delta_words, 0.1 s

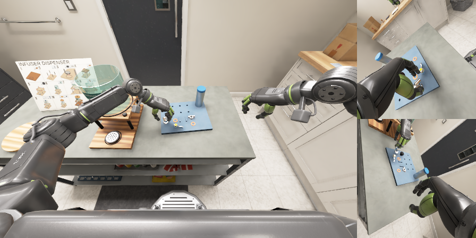R 294 358 313, 13 98 13, -71 0 70, 32, tips 15 23 124, 23 70 125, 6 71 125, -10 40 66, -21 39 60. L -79 490 391, 0 100 -1, -100 0 -10, 38, tips 14 -20 124, 24 -73 125, 7 -74 125, -10 -40 66, -22 -39 60. Base. Head 0 52. Camera 599, 0 78 62, 100 0 0

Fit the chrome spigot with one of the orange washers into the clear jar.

R right 0 close 1t500499500i501501499m500500500r500500500l501500499 L up 1 away 36 tipaway 0 close 1t500500500i500500500m500500500r500500500l500500500 B500500500 E500500
